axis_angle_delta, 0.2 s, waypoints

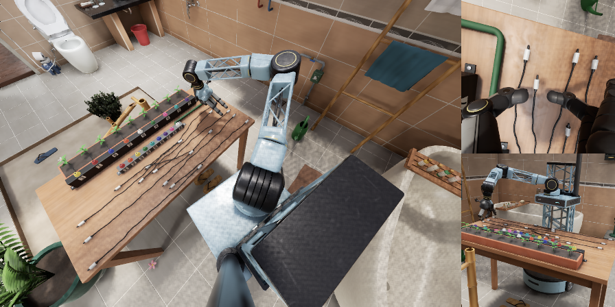R 720 -213 72, 0 -24 -97, -94 -33 9, 32, tips 0 -29 158, 30 125 157, 0 26 160, -30 125 157. Base. Camera -8 162 829, 39 -30 -87, -61 -79 0

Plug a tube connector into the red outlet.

position: -0.3 -0.1 -5.2; rotation: 0.00 0.00 -1.00 2.5; gripper: 2.6; thumb: 0.0 0.0 -0.1; index: 0.0 0.0 0.0; middle: 0.0 -0.4 -0.1; ring: 0.0 0.0 0.1
base: 0.0 0.0 0.0
